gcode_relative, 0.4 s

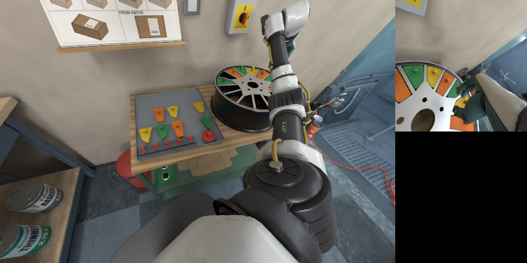R 364 -786 1071, -1 -1 -100, 20 -98 0, 26, tips 15 26 124, 24 67 125, 7 68 125, -10 40 66, -22 39 59. Base. Head -40 49. Camera 93 -56 1371, 44 -42 -80, -63 -77 5

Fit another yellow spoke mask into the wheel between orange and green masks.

G91 G1 X53.2 Y83.2 Z8.5 A0.0 B-0.3 C14.8 S26.8
